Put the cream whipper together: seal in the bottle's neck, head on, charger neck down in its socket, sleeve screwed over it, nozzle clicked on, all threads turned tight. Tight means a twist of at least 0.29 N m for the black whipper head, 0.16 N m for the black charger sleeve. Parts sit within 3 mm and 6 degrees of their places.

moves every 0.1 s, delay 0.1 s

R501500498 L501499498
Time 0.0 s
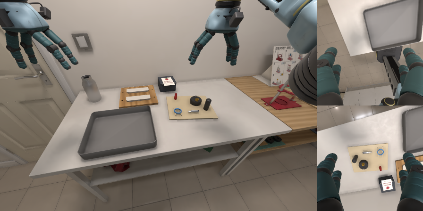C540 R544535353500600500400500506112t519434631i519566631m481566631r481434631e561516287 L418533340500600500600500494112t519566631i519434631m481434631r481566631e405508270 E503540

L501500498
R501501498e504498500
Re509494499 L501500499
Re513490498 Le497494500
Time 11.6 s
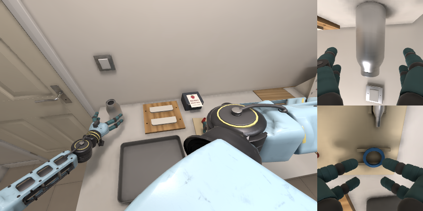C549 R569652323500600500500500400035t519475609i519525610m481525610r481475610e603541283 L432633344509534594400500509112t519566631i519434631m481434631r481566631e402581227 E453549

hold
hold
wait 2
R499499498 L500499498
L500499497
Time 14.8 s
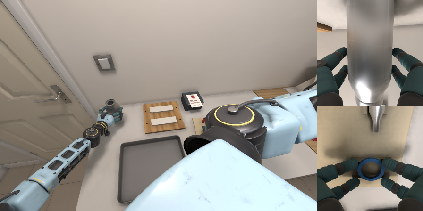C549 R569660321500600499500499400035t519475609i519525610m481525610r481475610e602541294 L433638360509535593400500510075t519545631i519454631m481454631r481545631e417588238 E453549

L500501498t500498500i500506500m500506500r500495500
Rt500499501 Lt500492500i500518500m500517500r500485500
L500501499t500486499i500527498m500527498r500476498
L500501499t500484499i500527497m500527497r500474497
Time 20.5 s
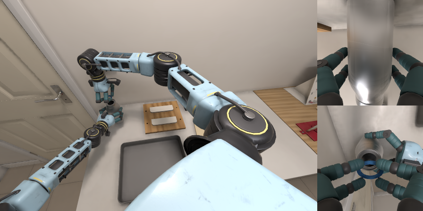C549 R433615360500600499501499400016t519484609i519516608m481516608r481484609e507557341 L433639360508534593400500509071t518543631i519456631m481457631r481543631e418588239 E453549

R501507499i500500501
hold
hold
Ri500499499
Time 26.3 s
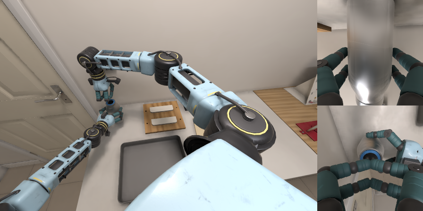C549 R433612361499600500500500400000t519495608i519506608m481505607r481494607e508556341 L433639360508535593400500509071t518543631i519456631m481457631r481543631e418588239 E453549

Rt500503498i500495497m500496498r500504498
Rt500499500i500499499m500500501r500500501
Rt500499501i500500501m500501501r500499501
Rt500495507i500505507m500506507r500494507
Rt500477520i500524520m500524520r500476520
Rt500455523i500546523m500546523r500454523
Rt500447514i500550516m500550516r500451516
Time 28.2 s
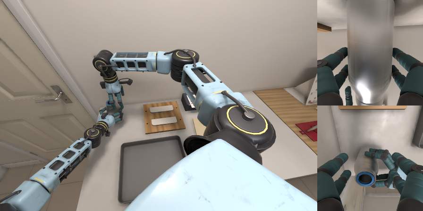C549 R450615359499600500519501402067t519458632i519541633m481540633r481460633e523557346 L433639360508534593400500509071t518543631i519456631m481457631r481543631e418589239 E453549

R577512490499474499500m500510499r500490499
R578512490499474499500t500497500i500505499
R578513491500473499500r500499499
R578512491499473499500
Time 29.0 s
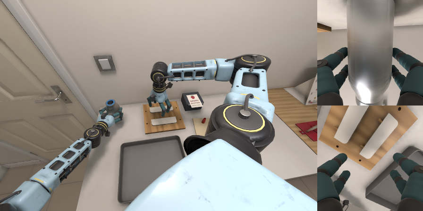C549 R503625353499600500574501433080t519452631i519548631m481547631r481452631e574556336 L433639360508535593400500509071t518543631i519456631m481457631r481543631e418589239 E453549

R578513491500473499500e551492446
R577512491500473499500e544491442
R577512490500474499500e537488440
R578512491500474499500e529485441
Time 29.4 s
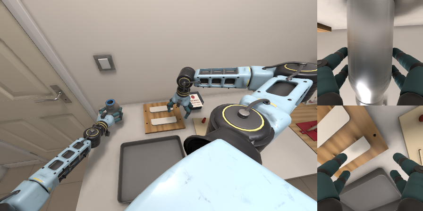C549 R531628350499600500592501460080t519452631i519548631m481547631r481452631e593552317 L433638360508535593400500509071t518543631i519456631m481457631r481543631e417588239 E453549

R578512491500474499500e522485443
R577512491500473499500e515485448
R577512490500473499500e510487452
R577512491500473499500e506489459
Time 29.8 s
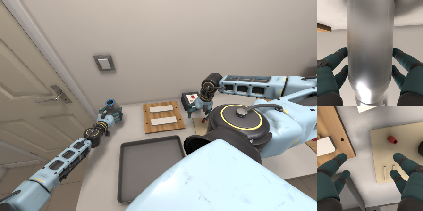C549 R558633348499600500600501491080t519452631i519548631m481547631r481452631e602547296 L433639360508535593400500509071t518543631i519456631m481457631r481543631e417589239 E453549

R577512491500474499500e504492464
R575512491500474499500e500486478
R572512491500475499500e497479491
R562511492501478499500e495476503 Li499525497m499525497r499474497
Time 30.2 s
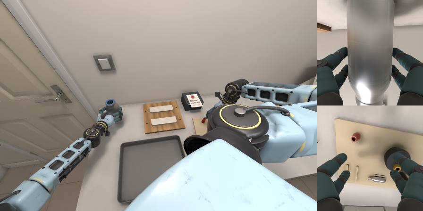C549 R585638345499600499597501523080t519452631i519548631m481547631r481452631e604544283 L432639360508535593400500509071t518543631i519456631m481457631r481543631e417589239 E453549

R549511494501483499500e496485507
R531512496501489499500e498495509
R516513498500494499500e500503508
R506510498
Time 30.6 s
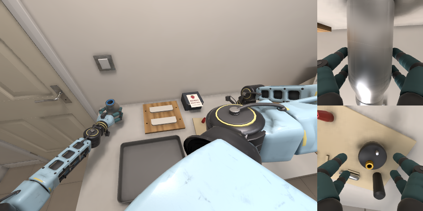C549 R601642343500600500591500541080t519452631i519548631m481547631r481452631e603538284 L432639360508535593400500509071t518543631i519456631m481457631r481543631e417589239 E453549

hold
hold
hold
R500499499 Li499525497m499525497r499474497
Li499525497m499525497r499474497
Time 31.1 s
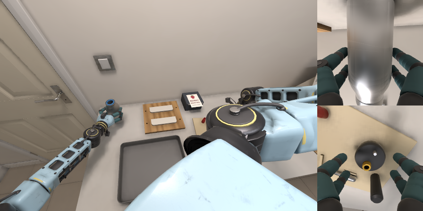C549 R602644343500600500591500542080t519452631i519548631m481547631r481452631e603539285 L432639360508535593400500509071t518543631i519456631m481457631r481543631e417589239 E453549

R500502499 Li499525497m499525497r499474497
R499508499 Li499525497m499525497r499474497
R499517499 Li499525497m499525497r499474497
R499524500 Li499525497m499525497r499474497
R500526499 Li499525497m499525497r499474497
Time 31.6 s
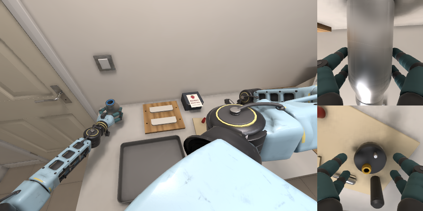C549 R602648343500600500591500542080t519452631i519548631m481547631r481452631e603540287 L433639360508535593400500509071t518543631i519456631m481457631r481543631e417589239 E453549

R500521499 Li499525497m499525497r499474497
R500513499 Li499525497m499525497r499474497
R499506499 Li499525497m499525497r499474497
Li499525497m499525497r499474497
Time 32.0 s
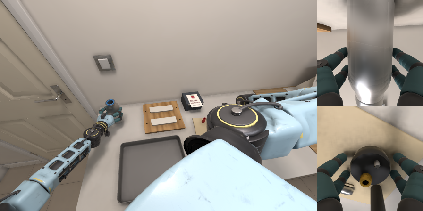C549 R602655343500600499591500542080t519452631i519548631m481547631r481452631e603544291 L432639360508535593400500509071t518543631i519456631m481457631r481543631e417589239 E453549

Li499525497m499525497r499474497
Li499525497m499525497r499474497
Li499525497m499525497r499474497
Rt500505500i500495500m500496500r500506500 Li499525497m499525497r499474497
Li499525497m499525497r499474497
Rt500505500i500494500m500496500 Li499525497m499525497r499474497
Rt500505500i500495500m500496500r500505500 Li499525497m499525497r499474497
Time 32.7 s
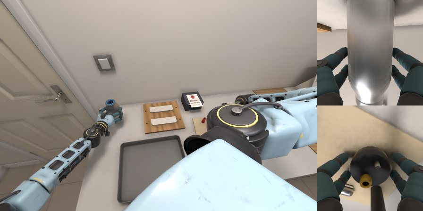C549 R602656343500600500591500542074t519455631i519545631m481545631r481456631e603544292 L432639360508535593400500509071t518543631i519456631m481457631r481543631e417589239 E453549

Rt500505500i500495500m500496500r500505500 Li499525497m499525497r499474497
Rt500505500i500495500m500496500r500505500 Li499525497m499525497r499474497
Rt500505500i500495500m500496500r500505500 Li499525497m499525497r499474497
Rt500505500i500495500m500496500r500501500 Li499525497m499525497r499474497
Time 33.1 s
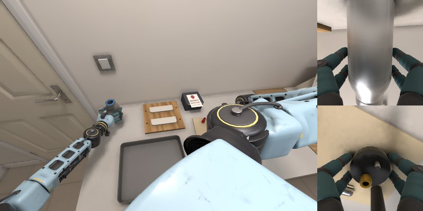C549 R602656343500600500591500542063t519461631i519540631m481541631r481461631e603544291 L432639360508535593400500509071t518543631i519456631m481457631r481543631e417589239 E453549

R500496499t500501500i500499500m500496500e501502496 Li499525497m499525497r499474497
R500490499t500505499i500491499m500491499r500510499 Li499525497m499525497r499474497
R500478499t500512498i500481497m500482497r500520497 Li499525497m499525497r499474497
R499465498t500518497i500473495m500474495r500528495 Li499525497m499525497r499474497
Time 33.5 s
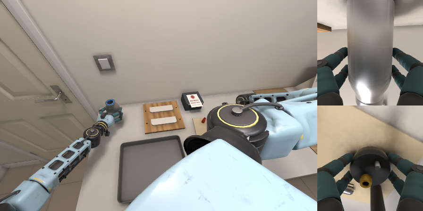C549 R602654343501600500591500542058t519464631i519538631m481539631r481462631e603544290 L432639360508535593400500509071t518543631i519456631m481457631r481543631e417589239 E453549

R492459499500497500500 Lt501484499i499525497m499525497r499474497
R480462501500492500500r500526494 Li499525497m499525497r499474497
R463471503500486501500i500473494m500474495e497487496 Li499525497m499525497r499474497
R446479505500480501500e498494504 Li499525497m499525497r499474497
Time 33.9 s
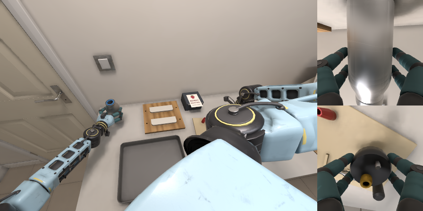C549 R598641344501600500588499547056t519465631i519537631m481538631r481464631e602537285 L432639360508534594400500509071t519543631i519456631m481457631r481543631e417589239 E453549

R433483506500476501500 Li499525497m499525497r499474497
R425484507500473500500 Li499525497m499525497r499474497
R422484507500471500500 Li499525497m499525497r499474497
R421484507500471500500e496509533 Li499525497m499525497r499474497
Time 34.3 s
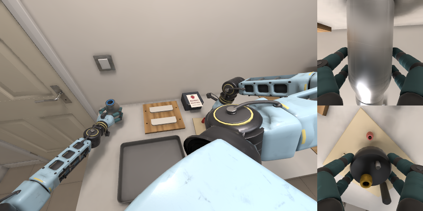C549 R574635346501600500571499571056t519465631i519537631m481538631r481464631e601535289 L432639360508535594400500509071t519543631i519456631m481457631r481543631e417589239 E453549

R421484506500471501500 Li499525497m499525497r499474497
R421484507500471501500 Li499525497m499525497r499474497
R422484507500471501500 Li499525497m499525497r499474497
R422484507500471501500 Li499525497m499525497r499474497
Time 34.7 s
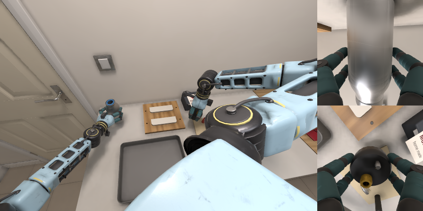C549 R547629349501600500541499591056t519465631i519537631m481538631r481464631e599538302 L433639360508535593400500509071t519543631i519456631m481457631r481543631e417588239 E453549

R422484506500471501500 Li499525497m499525497r499474497
R421484506500471501500
R421484507500471501500
R421484507500471501500
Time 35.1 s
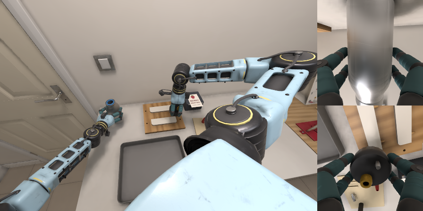C549 R519624352501600500507500600056t519465631i519537631m481538631r481464631e589548322 L433639360508535593400500509071t519543631i519456631m481457631r481543631e417588239 E453549

R421483507500471501500
R422483506500471501500e434528540
R422483506501471501500e430521533
R421484506501471501500e426516526
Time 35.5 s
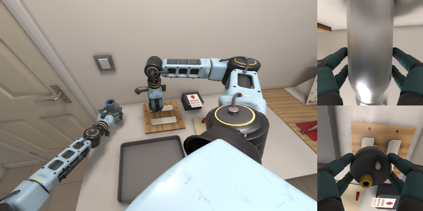C549 R492618355500600499472501596056t519465631i519537631m481538631r481464631e570560339 L433639360508535593400500509071t519543631i519456631m481457631r481543631e417588239 E453549

R421484506501471501500e423510519
R421484506501471500500
R422483507501471501500
R423484507501472501500
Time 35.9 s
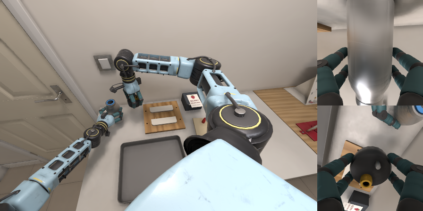C549 R464613357501600499440501580056t519465631i519537631m481538631r481464631e543564346 L433639359508535593400500509071t519543631i519456631m481457631r481543631e417588239 E453549

R428485507501474501500
R437487505501477501500
R452492504502482501500
R468500503502487501500
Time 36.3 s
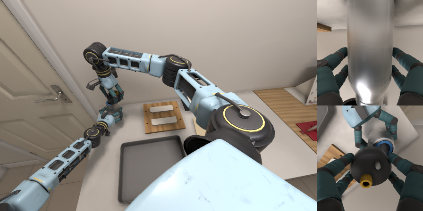C549 R440608360501600499418502558056t519465631i519537631m481538631r481464631e516562344 L433639360508534594400500509071t519543631i519456631m481457631r481543631e418588239 E453549

R482508503
R492514502501497501500
R498514501
hold
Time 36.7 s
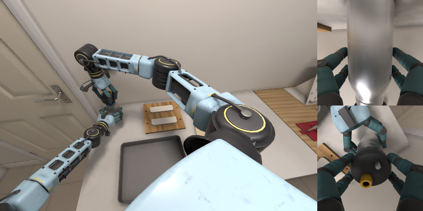C549 R433611360501600500414501550056t519465631i519537631m481538631r481464631e507561340 L433639360508534594400500509071t519543631i519456631m481457631r481543631e418588239 E453549

hold
hold
hold
R502504498
R502508497
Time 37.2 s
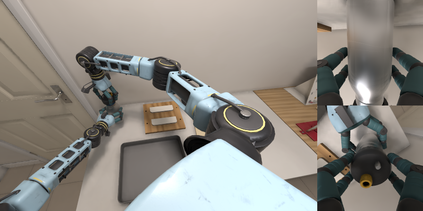C549 R433612361500600500414500550056t519465631i519537631m481538631r481464631e507562340 L433639360508534594400500509071t519543631i519456631m481457631r481543631e418588239 E453549

R502511497
R502509497
R501506498
hold
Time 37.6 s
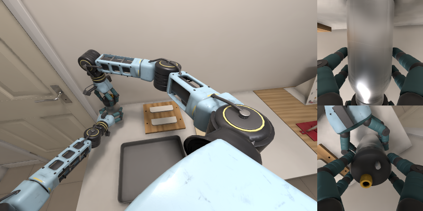C549 R433616360500600500413500550056t519465631i519537631m481538631r481464631e508563340 L433639360508534594400500509071t519543631i519456631m481457631r481543631e418588239 E453549

hold
hold
hold
R501501500500522500500
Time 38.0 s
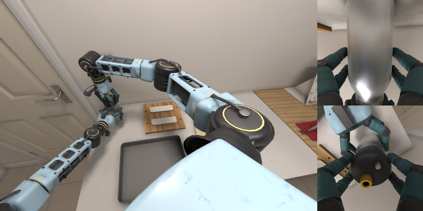C549 R433616360500600500414500550056t519465631i519537631m481538631r481464631e508564341 L433639360508534594400500509071t519543631i519456631m481457631r481543631e418588239 E453549

R500501501500545500500
R500501501500562500500
R500501501500567501500
R501501500500568501500
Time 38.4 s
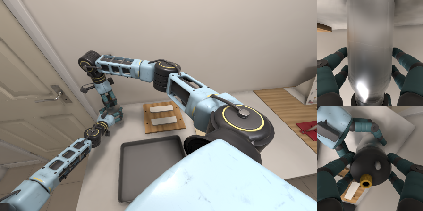C549 R433616360500600500450500586056t519465631i519537631m481538631r481464631e507564340 L433639360508534593400500509071t519543631i519456631m481457631r481543631e418588239 E453549

R501501500500568500500
R501501501500568500500
R501501501500568500500
R502501500500567500500i501474494m501475495r501526494
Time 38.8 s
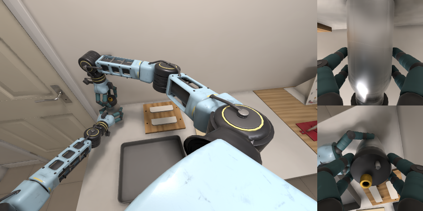C549 R433616360500600500529500596056t519465631i519537631m481538631r481464631e507565340 L433639360508534593400500509071t519543631i519456631m481457631r481543631e418588239 E453549

R502501500500567500500i501474494m501475495r501526494
R502501500500568500500i501474494m501475495r501526494
R502501500500568500500i501474494m501475495r501526494
R502501499500568500500i501474494m501475495r501526494
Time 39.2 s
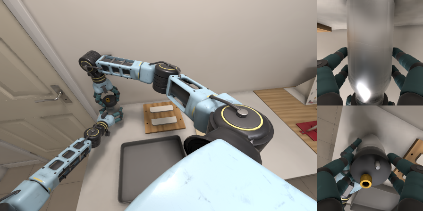C549 R433616361500600500590500544056t519465631i519537631m481538631r481464631e507566340 L434639360508534593400500509071t519543631i519456631m481457631r481543631e418588239 E453549

R502501499500567500500i501474494m501475495r501526494e497509497
R501501499500567500500i501474494m501475495r501526494
R501501498500568500500i501474494m501475495r501526494
R501501498500568500500i501474494m501475495r501526494
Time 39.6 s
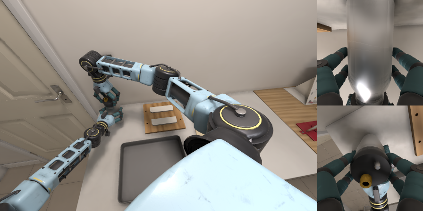C549 R433616361500600500594500465055t519465631i519537631m481538631r481464631e507568339 L433639360508534593400500509071t519543631i519456631m481457631r481543631e418588239 E453549

R501501498500568500500i501474494m501475495r501526494
R500501498500567500500i501474494m501475495r501526494
R500501498500567500500i502474494m502475495r502526494
R500501498500567500500i502474494m502475495r502526494
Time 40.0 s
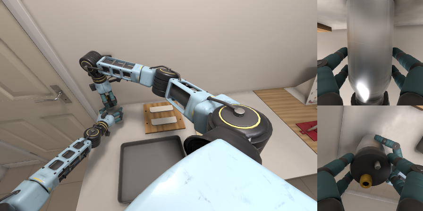C549 R433617361500600500538500407055t519465631i519537631m481538631r481464631e506570338 L433639360508534593400500509071t519543631i519456631m481457631r481543631e417588239 E453549

R500501498500567500500t499515497i502474495m502475495r502526494
R499501498500567500500i502474495m502475495r502526494
R499501498500567500500i502474494m502475495r502526494
R499501499500567500500i502474494m502474495r502526494
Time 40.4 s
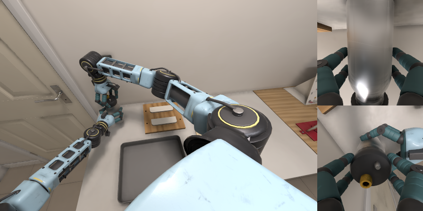C549 R433617361500600500459500409055t519465631i519537631m481538631r481464631e506572338 L433639360508534593400500509071t519543631i519456631m481457631r481543631e417588239 E453549

R499501499500567500500i502474494m502475495r502526494
R499501499500567500500i502474494m502474495r502526494
R499501499500563500500i502474494m502475495r502526494
R500501500500545501500i502474494m502475495r502526494
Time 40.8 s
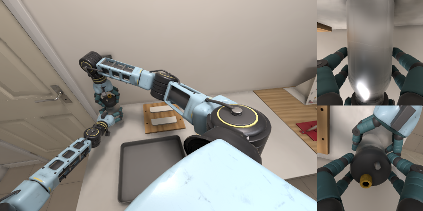C549 R433617361500600500405500468055t519465631i519537631m481538631r481464631e505573337 L433639360508535593400500509071t519543631i519456631m481457631r481543631e417588239 E453549

R500501500i502474494m502475495r502526494
Ri502474494m502475495r502526494
R500501500500501500500i502474494m502475495r502526494
Ri502474494m502475495r502526494
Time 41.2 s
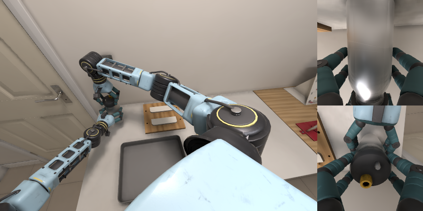C549 R433617361500600500400500497055t519465631i519537631m481538631r481464631e505574337 L433639360508535593400500509071t519543631i519456631m481457631r481543631e417588239 E453549

Ri502474494m502475495r502526494
Rt499512498i501480497m502481497r501520496
Rt500504500i501493500m501493500r501507500
R500501500500499500500t500499500i500501500m500501500r500499500
R500501500500498500500t500497500i500503500m500503500r500497500
R500501500500493500500t500495500i500505500m500505500r500496500
R500500500500474500500t500492500i500507500m500508500r500493500
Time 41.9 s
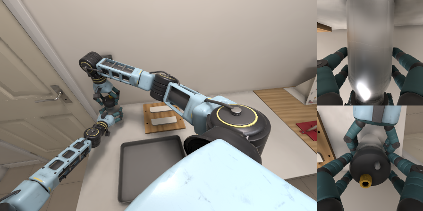C549 R433617361500600500400500495061t519462631i519539631m481540631r481461631e505574337 L433639360508535593400500509071t519543631i519456631m481457631r481543631e417588239 E453549

R500499500500453500500t499492500i500505500m500504500
R501498499500439500500t499496500m500501500r500497500
R501498499500434500500t499500500
R500499499500433500500t500501500
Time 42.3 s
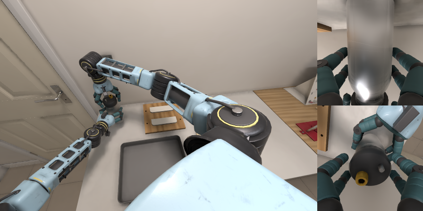C549 R433617361500600500417500444074t518455631i519544631m481545631r481456631e506573337 L433639360508534593400500509071t519543631i519456631m481457631r481543631e417588239 E453549

R500499499500432500500i500499500
R500499499500432500500
R500499498500432500500
R500499499500433500500
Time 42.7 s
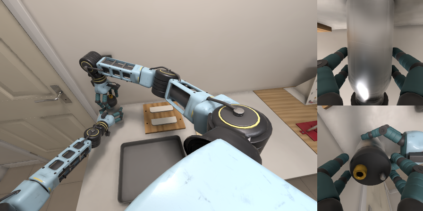C549 R433617361500600500486500401073t519455631i519544631m481544631r481456631e506571338 L433639360508534593400500509071t519543631i519456631m481457631r481543631e418588239 E453549

R500499499500433500500
R500499499500433500500
R501500498501433500500e499499500
R501499499501432500500
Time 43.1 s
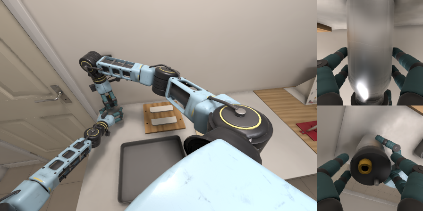C549 R433617361500600499563499422072t519455631i519544631m481544631r481456631e506569339 L433639360508534593400500509071t519543631i519456631m481457631r481543631e418588239 E453549

R500500498500432500500
R500499499500432500500
R500499498500433500500
R501500499500433500500
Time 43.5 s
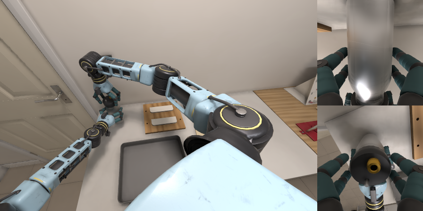C549 R433617361500600500600500494072t519455631i519544631m481544631r481456631e507568339 L433639360508534593400500509071t519543631i519456631m481457631r481543631e418588239 E453549

R500500499500433500500
R500499499500433500500
R500499499500432500500 Lt499484499i501525497m501525496r501474496
R500499499500432500500 Li501525497m501525496r501474496
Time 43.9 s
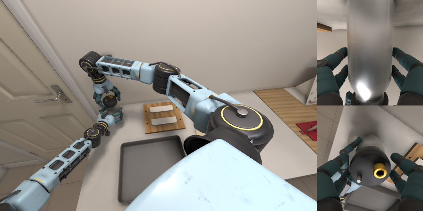C549 R433617360500600500573500569072t519455631i519544631m481544631r481456631e507566339 L433639360508534593400500509071t519543631i519456631m481457631r481543631e418588239 E453549

R501500499500432500500 Li501525497m501525496r501474496
R500499499500433500500 Li501525497m501525497r501475497
R501499499500433500500 Li501525497m501525497r501475497
R500499499500433500500
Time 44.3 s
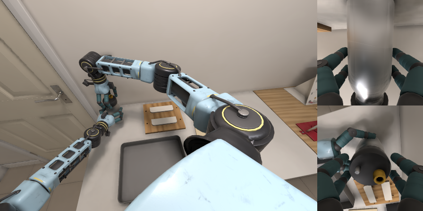C549 R433617360500600500499500600072t519455631i519544631m481544631r481456631e507565340 L433639360508535593400500509071t518543631i519456631m481457631r481543631e418588239 E453549

R501500499500433500500
R500500498500432500500
R500499498500436500500
R500499499500455500500
